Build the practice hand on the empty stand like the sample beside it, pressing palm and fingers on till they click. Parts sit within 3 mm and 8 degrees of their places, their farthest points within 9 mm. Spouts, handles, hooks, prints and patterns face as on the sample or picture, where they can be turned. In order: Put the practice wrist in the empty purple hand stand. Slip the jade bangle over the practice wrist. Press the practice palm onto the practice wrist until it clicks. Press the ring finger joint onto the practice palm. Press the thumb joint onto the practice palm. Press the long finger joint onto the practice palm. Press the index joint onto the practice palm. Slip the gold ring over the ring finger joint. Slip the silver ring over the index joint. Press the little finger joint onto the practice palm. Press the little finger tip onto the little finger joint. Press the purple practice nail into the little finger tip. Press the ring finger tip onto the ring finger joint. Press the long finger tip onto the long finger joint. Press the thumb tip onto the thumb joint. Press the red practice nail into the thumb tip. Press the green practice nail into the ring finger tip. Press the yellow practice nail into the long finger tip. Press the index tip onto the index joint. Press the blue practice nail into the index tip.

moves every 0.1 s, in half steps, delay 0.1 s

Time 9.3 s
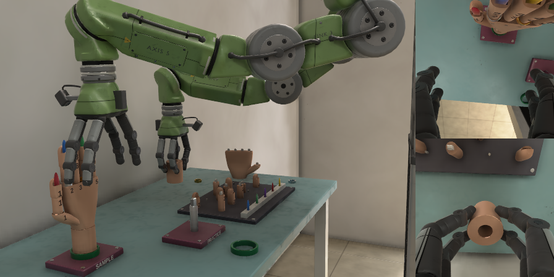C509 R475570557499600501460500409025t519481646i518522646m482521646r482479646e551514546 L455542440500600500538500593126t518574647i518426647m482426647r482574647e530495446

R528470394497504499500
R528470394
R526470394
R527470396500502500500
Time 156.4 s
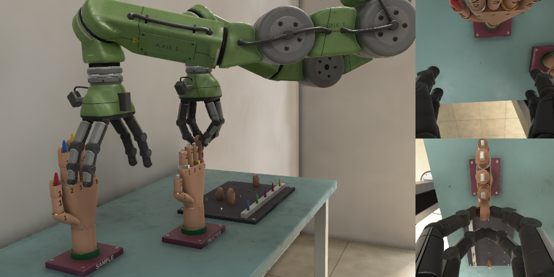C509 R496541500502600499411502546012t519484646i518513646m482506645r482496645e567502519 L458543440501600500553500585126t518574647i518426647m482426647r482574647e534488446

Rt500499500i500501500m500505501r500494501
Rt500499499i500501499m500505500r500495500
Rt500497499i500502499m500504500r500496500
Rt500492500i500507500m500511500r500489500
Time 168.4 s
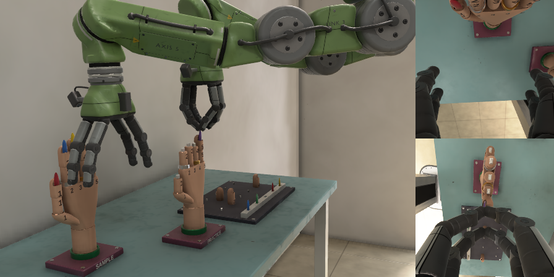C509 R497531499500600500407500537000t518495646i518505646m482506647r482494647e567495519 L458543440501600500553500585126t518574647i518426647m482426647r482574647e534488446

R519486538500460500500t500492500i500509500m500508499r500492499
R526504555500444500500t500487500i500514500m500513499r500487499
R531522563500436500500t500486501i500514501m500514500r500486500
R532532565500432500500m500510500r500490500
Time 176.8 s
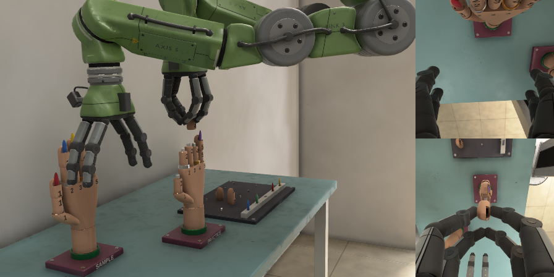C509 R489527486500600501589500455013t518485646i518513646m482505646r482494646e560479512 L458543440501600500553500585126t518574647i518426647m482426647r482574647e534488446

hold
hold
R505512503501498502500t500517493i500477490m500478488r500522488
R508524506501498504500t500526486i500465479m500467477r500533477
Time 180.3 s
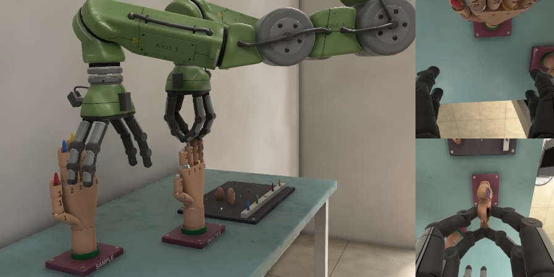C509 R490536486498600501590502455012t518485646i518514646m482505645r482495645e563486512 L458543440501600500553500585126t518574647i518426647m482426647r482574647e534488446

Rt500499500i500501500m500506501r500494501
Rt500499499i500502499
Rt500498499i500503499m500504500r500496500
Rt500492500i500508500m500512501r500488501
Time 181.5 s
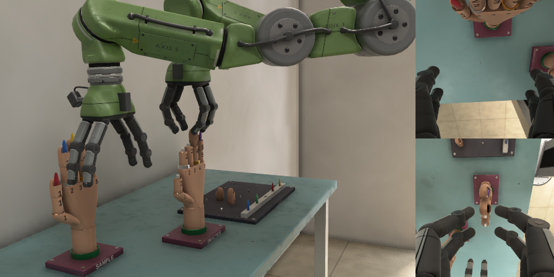C509 R490530487498600501590502456028t518478646i518522647m482523647r482477647e563484512 L458543440501600500553500585126t518574647i518426647m482426647r482574647e534488446

R543490579500496500500
R547524592499496498500
R545550591501496497500
R537572580501494497500
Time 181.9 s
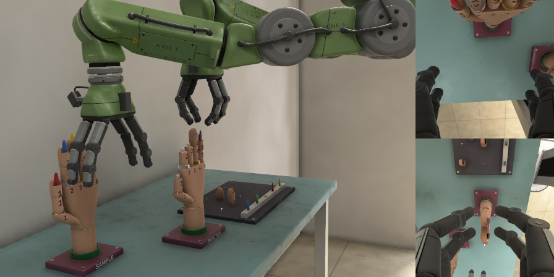C509 R498530503498600500591502458028t518478646i518522647m482522647r482478647e571486520 L458543440501600500553499585126t518574647i518426647m482426647r482574647e534488446

R531584570501494497500
R527588563501496497500
R526590559500496500500
R526592559500496500500
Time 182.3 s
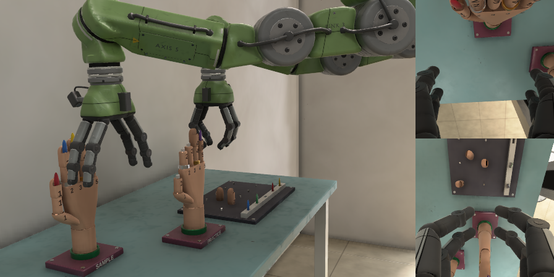C509 R504548518499600500592501461028t518478646i518522647m482522647r482478647e579496527 L458543440501600500553499585126t518574647i518426647m482426647r482574647e534488446

R528592558500496500500
R526586555500496500500
R526580548500496500500e523526513
R521562537500496500500e518516511
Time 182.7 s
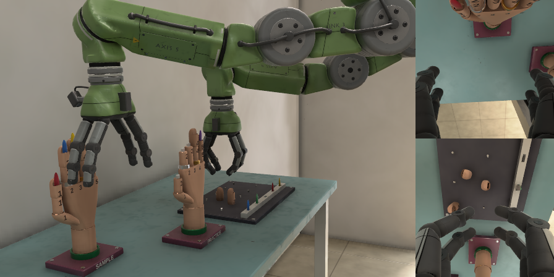C509 R509567529500600500593500464028t518478646i518522647m482522647r482478647e586505531 L458543440501600500553500585126t518574647i518426647m482426647r482574647e534488446

R515542527
R509520514
R506508506
hold
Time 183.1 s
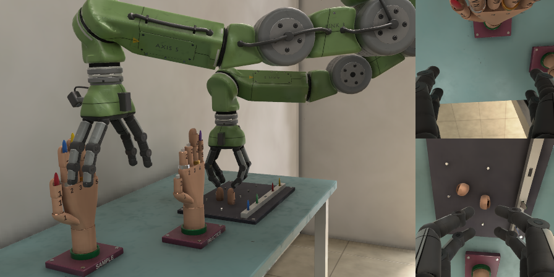C509 R511575534500600500594500465028t518478646i518522647m482522647r482478647e588508532 L458543440501600500553500585126t518574647i518426647m482426647r482574647e534488446

hold
hold
R502508499
R504520499
R504532501
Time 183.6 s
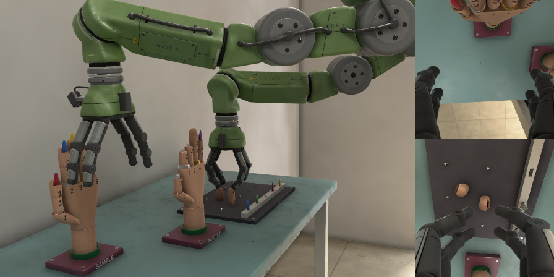C509 R511576534500600500594500465028t518478646i518522647m482522647r482478647e589508532 L458543440501600500553500585126t518574647i518426647m482426647r482574647e534488446

R504538501
R503530501
R502520499
hold
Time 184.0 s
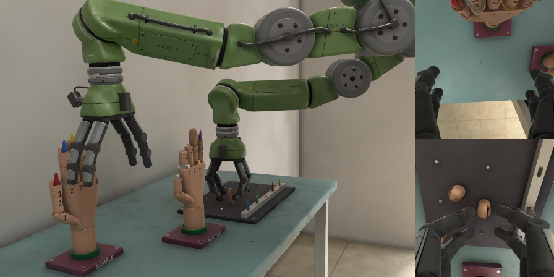C509 R512583534500600500594500465028t518478646i518522647m482522647r482478647e588510532 L458543440501600500553500585126t518574647i518426647m482426647r482574647e534488446

hold
R503498501
Rt500502500i500497500m500497500r500503500
Rt500504500i500495500m500495500r500505500
Ri500495500m500495500
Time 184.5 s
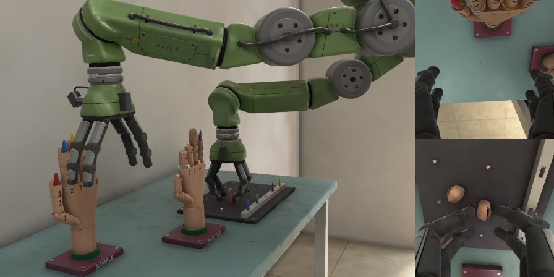C509 R512584534500600500594500465027t518479646i518522647m482521647r482478647e588511532 L458543440501600500553500585126t518574647i518426647m482426647r482574647e534488446

Rt500504501i500495500m500495500r500505500
Rt500504501i500495500m500495500r500505500
Rt500504500i500495500m500495500r500505500
Rt500501500i500499500m500495500r500505500
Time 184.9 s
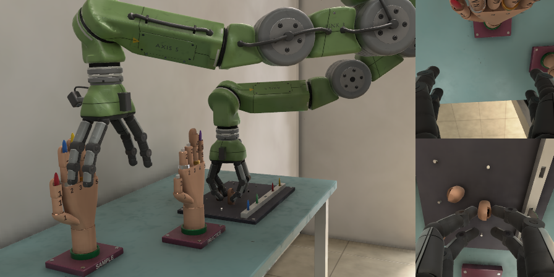C509 R512584534500600500594500465017t518483647i518517647m482516647r482484647e588511532 L458543440501600500553500585126t518574647i518426647m482426647r482574647e534488446

Rm500495500r500505500
Rm500495500r500505500
Rm500495500r500505500
Rm500495500r500505500
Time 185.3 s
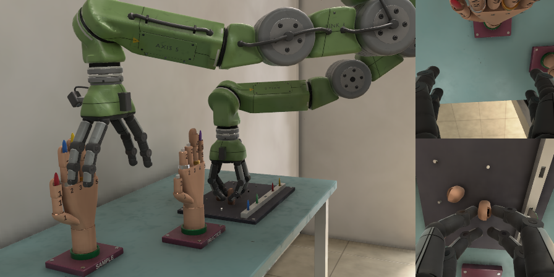C509 R512584534500600500594500465017t518484647i518517647m482510647r482489647e588511532 L458543440501600500553500585126t518574647i518426647m482426647r482574647e534488446

Rm500495500r500505500
Rt500507498i500491497m500493497r500506497
Rt500512495i500484493m500487492r500513492
Rt500516493i500478490m500482489r500518489
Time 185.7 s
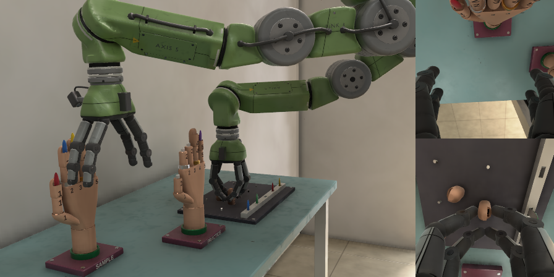C509 R512584534500600500594500465016t518484647i518516647m482506647r482493647e588511532 L458543440501600500553500585126t518574647i518426647m482426647r482574647e534488446

R503490501t500514494
R503480501t500514494m500483491
R502470499i500479491
R501460497
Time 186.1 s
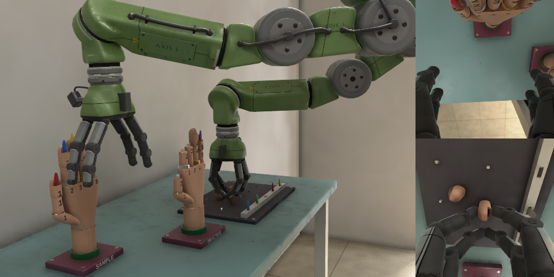C509 R512582534500600500594500465013t518486646i518515646m482505645r482494645e589510532 L458543440501600500553500585126t518574647i518426647m482426647r482574647e534488446

R499440492
R497422484
R489408472
R484402459
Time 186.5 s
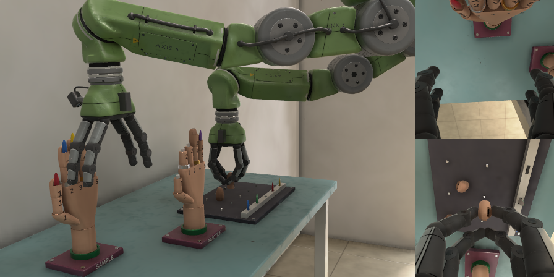C509 R511570532500600500594500465013t518486646i518515646m482505645r482494645e589507532 L458543440501600500553500585126t518574647i518426647m482426647r482574647e534488446

R481404449
R477406444
R474410439
R472414435
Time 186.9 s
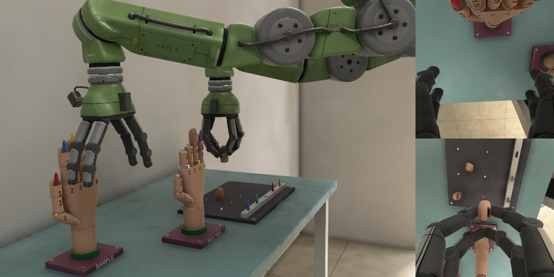C509 R507550522500600500594500465013t518486646i518515646m482505645r482494645e583499529 L458543440501600500553500585126t518574647i518426647m482426647r482574647e534488446

R471418432500500500500
R470420428
R469428424
R466434421
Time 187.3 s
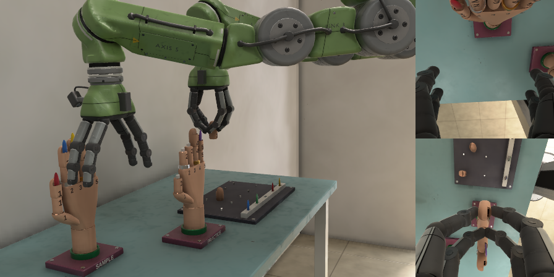C509 R500533508500600500594500465013t518486646i518515646m482505645r482494645e574489523 L458543440501600500553500585126t518574647i518426647m482426647r482574647e534488446

R462444416
R461456412
R465482419
R472508433e465484463
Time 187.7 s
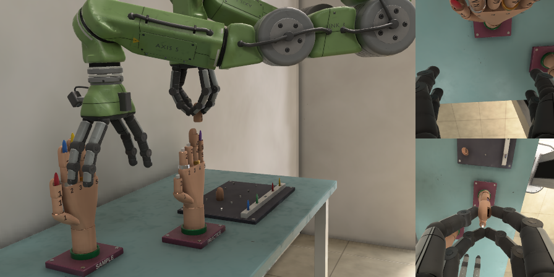C509 R492522490500600501594500465013t518486646i518515646m482505645r482494645e562478514 L458543440501600500553500585126t518574647i518426647m482426647r482574647e534488446

R484522459
R496522480
R503514495
hold
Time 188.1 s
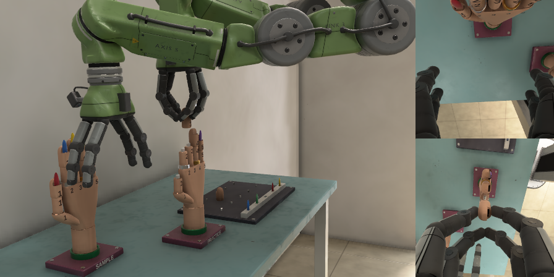C509 R487524480501600501594500465013t518486646i518515646m482505645r482494645e557477508 L458543440501600500553500585126t518574647i518426647m482426647r482574647e534488446

hold
R503500501
R503502501t501517492i500475488m500479488r500521488
R504508505500504500500t501526486i500464479m500468478r500532478
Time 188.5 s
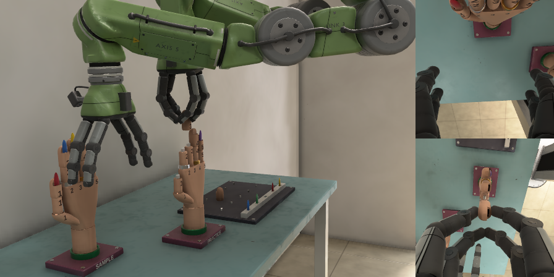C509 R487525480500600500594500465013t518486646i518515646m482505645r482494645e557477508 L458543440501600500553500585126t518574647i518426647m482426647r482574647e534488446

R505516509498506501500t500529483i500460474m500464473r500536474
R506524511498506501500
R505526509500506500500i500460474m500464473r500536474
R504524505i500459474
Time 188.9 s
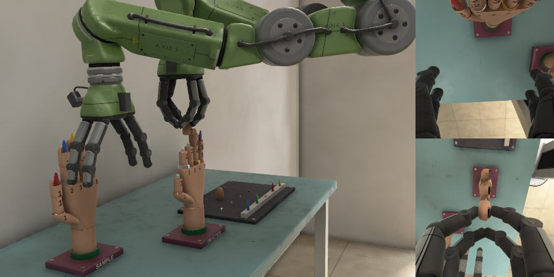C509 R487528481500600499593500462012t518487646i518514646m482504645r482495645e558480509 L458543440501600500553500585126t518574647i518426647m482426647r482574647e534488446

R503520503
R505518503
R505518503
R505520503
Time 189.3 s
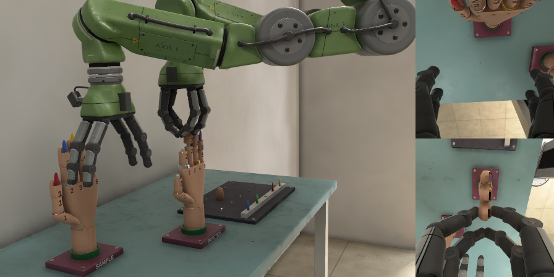C509 R487533482500600500592500461011t518487646i518515646m482504645r482495645e559483509 L458543440501600500553500585126t518574647i518426647m482426647r482574647e534488446

R506524504
R506528504
R506532504
R506530504
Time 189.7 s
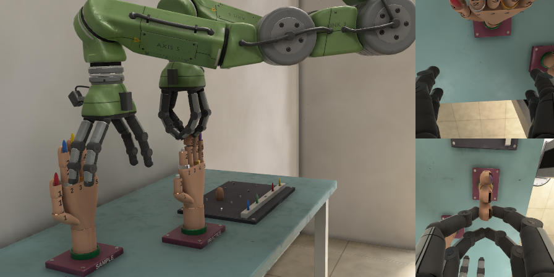C509 R487534482499600500592501461011t518488645i518515646m482504645r482495645e559484510 L458542440500600500553500585126t518574647i518426647m482426647r482574647e534488446

hold
hold
R504514505
R503506501
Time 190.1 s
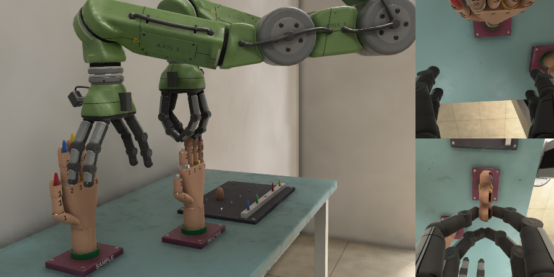C509 R487535482500600500592500461011t518488645i518515646m482504645r482495645e558484510 L458543440500600500553500585126t518574647i518426647m482426647r482574647e534488446

R500498500498500501500
R502492499
R502490499
hold
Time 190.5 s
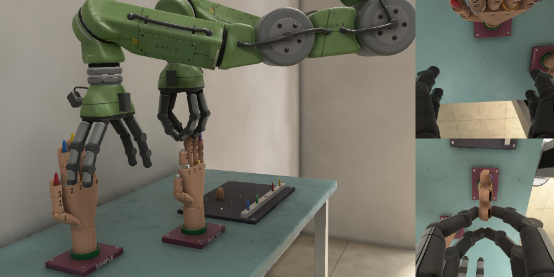C509 R487534482500600500592500460011t518487645i518515646m482504645r482495645e558483509 L457543440501600500553500585126t518574647i518426647m482426647r482574647e534488446

hold
hold
R504498501
R504498501500500500500
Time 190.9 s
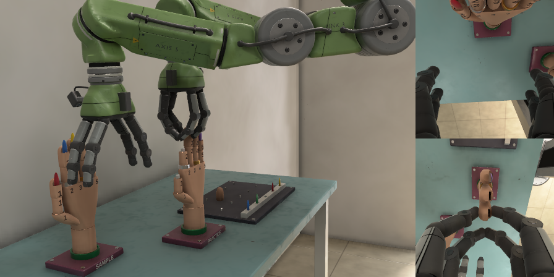C509 R487534481500600499592500461011t518487645i518515646m482504645r482495645e559484510 L458543440501600500553500585126t518574647i518426647m482426647r482574647e534488446

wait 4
Rm500465473r500535474
Rm500466473r500534474
Rt501527485i500461476m500467475r500532476
Rt500514494i500479491m500485490r500515490
Rt499500500i500499500m500503500r500497500
Rt500499500i500501500m500505500r500495500
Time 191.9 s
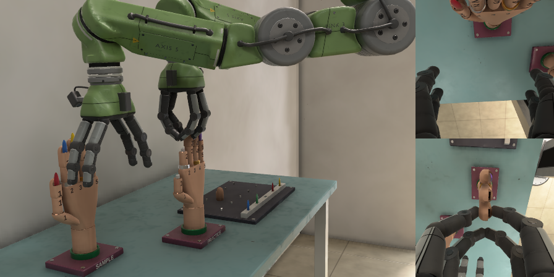C509 R487534481500600499592500461012t518487646i518515646m482504645r482495645e559484510 L458543440501600500553500585126t518574647i518426647m482426647r482574647e534488446

Rt500499500i500501500m500506501r500495501
Rt500499499i500501499r500495500
Rt500497499i500502499m500504500
Rt500491500i500507500m500512501r500488501
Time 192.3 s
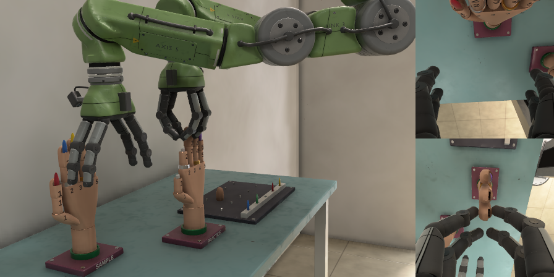C509 R487534481500600499592500461017t518484646i518517647m482510645r482490645e558484509 L458543440501600500553500585126t518574647i518426647m482426647r482574647e534488446

Ri500507500m500512501r500488502
Rt501496501i500504500
Rt501501501i500500501
R503490501i500498500r500499500
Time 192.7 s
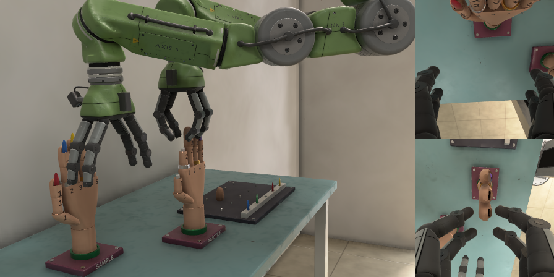C509 R487534481500600499592500461031t518476646i518524646m482521646r482478646e559484509 L458543440501600500553500585126t518574647i518426647m482426647r482574647e534488446

R501474502t500501500
R504460511500490500500
R509452527500476500500
R515464552500456500500m500499500r500501500
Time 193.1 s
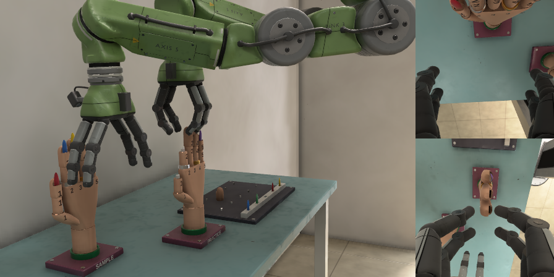C509 R487530482500600499593500463028t519478647i518522647m482523646r482477646e558481510 L458543440501600500553500585126t518574647i518426647m482426647r482574647e534488446

R518484574500440500500
R522508587502430499500
R523520589502426499500
R523532583502426499500
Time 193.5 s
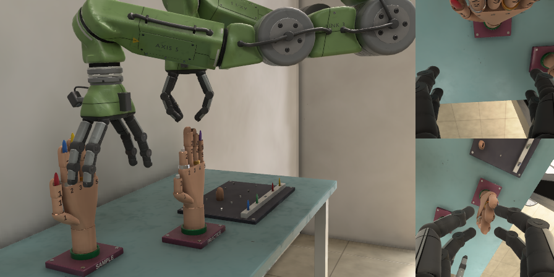C509 R490526496500600499600500501028t519478646i518522647m482522646r482478646e563479517 L458543440501600500553499585126t518574647i518426647m482426647r482574647e534488446

R522540579500426500500
R522550573500426500500
R521556569502426499500
R522562566502426499500
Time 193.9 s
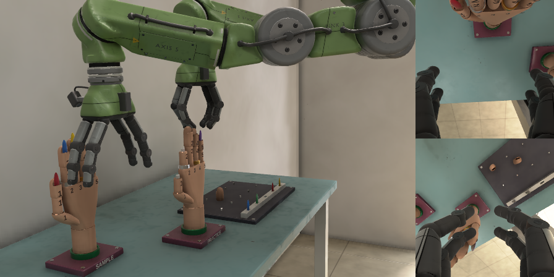C509 R494534513500600499585500553028t519478646i518522647m482522646r482478646e570483525 L458543440501600500553500585126t518574647i518426647m482426647r482574647e534488446

R523564564500428500500
R524566561501428502500
R524566560501426502500
R526568559500426500500e521516518
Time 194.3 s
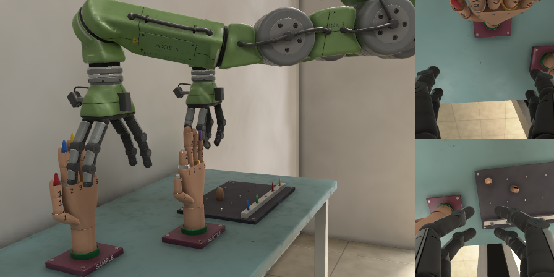C509 R498548526500600500547500588028t519478646i518522647m482522646r482478646e576488530 L458543440501600500553500585126t518574647i518426647m482426647r482574647e534488446

R525568557500428500500e518512517
R527568556501428502500
R529568556503426501500
R528562554501430502500
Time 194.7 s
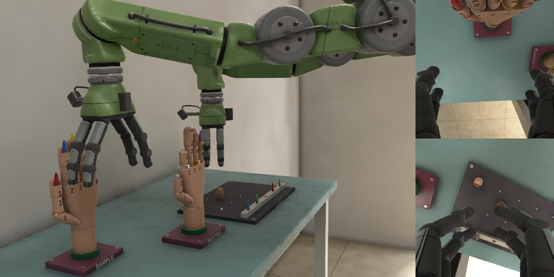C509 R503563538500600500495500600028t519478646i518522647m482522646r482478646e580491534 L458543440501600500553500585126t518574647i518426647m482426647r482574647e534488446

R527554550500436500500
R522542541500450500500
R517528526500468500500
R511514513501484502500
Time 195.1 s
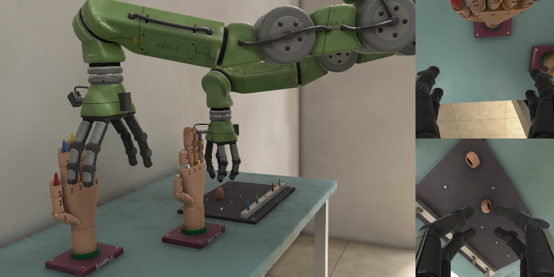C509 R508575548500600500452501588028t519478646i518522647m482522646r482478646e583495537 L458543440501600500553500585126t518574647i518426647m482426647r482574647e534488446

hold
hold
hold
R503500501
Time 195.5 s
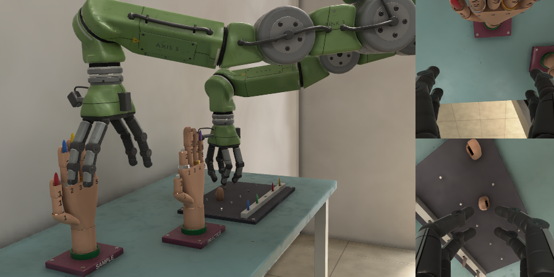C509 R509576550500600500446500584028t519478646i518522647m482522646r482478646e584495537 L458543440501600500553500585126t518574647i518426647m482426647r482574647e534488446

R503510501
R503520501
R502532499
R502538499
